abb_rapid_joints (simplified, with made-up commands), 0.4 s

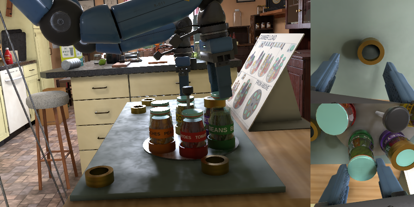R joints -11 31 74 0 -99 0, 628 -113 151, 10 2 -99, -18 98 0, 47. L joints 5 20 80 0 -100 -10, 558 257 88, 0 0 -100, 8 100 0, 75. Torso joints 815. Base. Camera 511 -881 290, -5 98 -20, 100 4 -7
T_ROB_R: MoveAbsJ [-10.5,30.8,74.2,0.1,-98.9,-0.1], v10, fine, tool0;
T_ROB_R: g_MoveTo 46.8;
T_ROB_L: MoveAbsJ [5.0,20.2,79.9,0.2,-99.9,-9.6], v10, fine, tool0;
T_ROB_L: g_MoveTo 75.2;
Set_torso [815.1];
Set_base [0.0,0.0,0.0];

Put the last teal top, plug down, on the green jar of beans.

T_ROB_R: g_MoveTo 41.9;
T_ROB_L: MoveAbsJ [7.0,19.6,79.7,-0.2,-99.1,-0.2], v50, fine, tool0;
Set_base [0.2,0.0,0.0];
